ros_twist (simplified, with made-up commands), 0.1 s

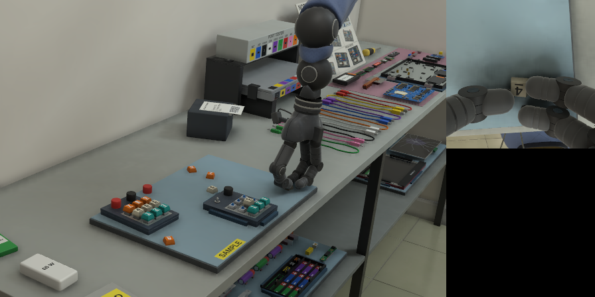R 562 -62 24, 4 11 -99, -25 -96 -12, 6, tips 0 -18 159, 15 14 160, -15 9 159. Base. Camera 38 1236 654, 44 -82 -37, -86 -50 7

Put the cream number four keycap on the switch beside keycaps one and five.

twist: {linear: {x: 0.005, y: 0.009, z: 0.099}, angular: {x: 0.00, y: 0.01, z: -0.18}}
gripper: {position: 0.000}
thumb: {thumb_x: 0.000, thumb_y: 0.000, thumb_z: 0.000}
index: {index_x: 0.000, index_y: 0.000, index_z: 0.000}
middle: {middle_x: 0.000, middle_y: 0.000, middle_z: 0.000}
cmd_vel: {linear: {x: 0.000, y: 0.000}, angular: {z: 0.00}}
